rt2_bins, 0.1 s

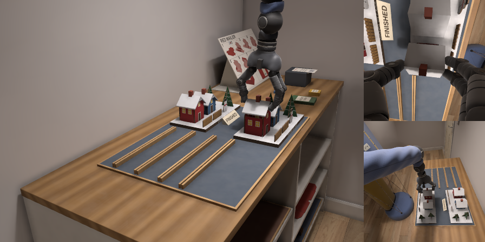R 646 -267 137, 10 0 -100, -99 -5 -10, 80, tips 0 -52 177, 15 50 178, -15 50 178. Base. Camera 197 791 513, 55 -75 -37, -81 -58 -4

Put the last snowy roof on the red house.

0 128 128 127 128 128 128 146 128 128 128 128 128 128 128 128 128 128 128 128
